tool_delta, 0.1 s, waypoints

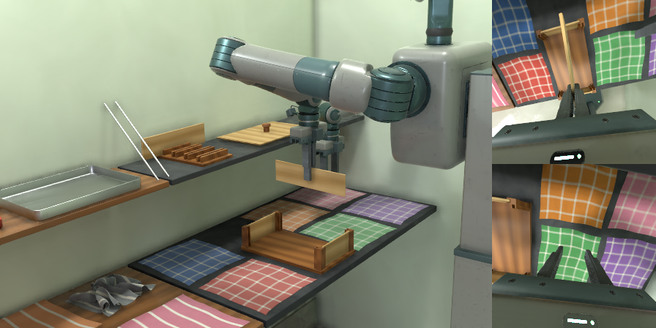R 281 659 2047, 0 100 0, 64 0 77, 55. L 180 549 1785, 0 100 0, 71 0 70, 5. Base. Camera 816, -1 27 96, 100 4 0

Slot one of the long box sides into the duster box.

R500499500500500501500 L501525533499500499495 B500500500
